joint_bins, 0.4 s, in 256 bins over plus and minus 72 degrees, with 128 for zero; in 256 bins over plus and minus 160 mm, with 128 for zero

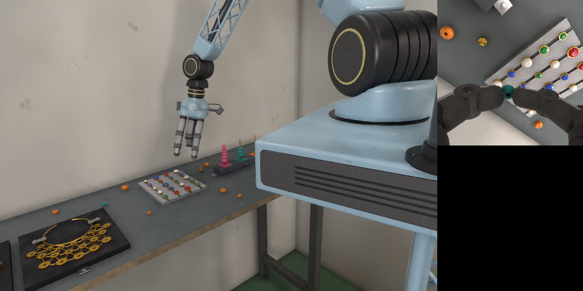R joints 39 44 30 111 -24 27 -118, 683 -133 131, 12 14 -98, -53 85 6, 8, tips 0 -19 158, 30 96 176, 0 13 161, -30 94 176. Torso joints 609. Base. Camera -55 582 457, 62 -72 -31, -77 -63 -7

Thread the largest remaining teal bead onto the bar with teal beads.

150 127 136 130 125 135 106 0 128 128 128 128 128 128 128 128 128 128 128 128 129 128 128 128
